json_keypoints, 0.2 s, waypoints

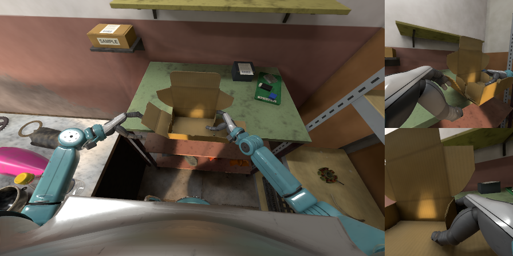R 523 -60 816, 27 79 -54, 95 -14 28, 57, tips 25 12 125, 22 85 125, 4 84 125. L 425 243 873, 9 -78 -62, -92 18 -36, 59, tips 15 -10 124, 21 -84 125, 4 -84 125. Base. Head 4 57. Camera 141 5 1339, 54 4 -84, 7 -100 0
{"right": {"points": [490.5, -155.0, 881.6, 486.5, -54.3, 805.8, 559.9, -65.0, 827.1], "thumb": [25.5, 12.1, 124.5], "index": [21.6, 84.8, 124.9], "middle": [4.0, 83.9, 125.2]}, "left": {"points": [414.0, 336.6, 947.3, 388.5, 250.0, 859.0, 460.7, 235.9, 887.0], "thumb": [14.9, -10.0, 124.3], "index": [21.4, -83.5, 124.8], "middle": [3.6, -83.9, 125.1]}, "base": [0.0, 0.0, 0.000], "head": [0.070, 0.998]}

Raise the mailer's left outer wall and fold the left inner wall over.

{"right": {"points": [489.6, -153.5, 874.9, 483.4, -53.6, 797.2, 560.5, -64.2, 819.6], "thumb": [15.3, 8.1, 124.6], "index": [21.5, 83.2, 125.0], "middle": [4.0, 83.5, 125.2]}, "left": {"points": [430.1, 324.4, 964.1, 400.8, 248.3, 867.6, 468.6, 222.9, 899.4], "thumb": [15.0, -9.8, 124.3], "index": [21.3, -84.5, 125.1], "middle": [3.6, -83.7, 125.1]}, "base": [0.1, -0.1, 0.000]}
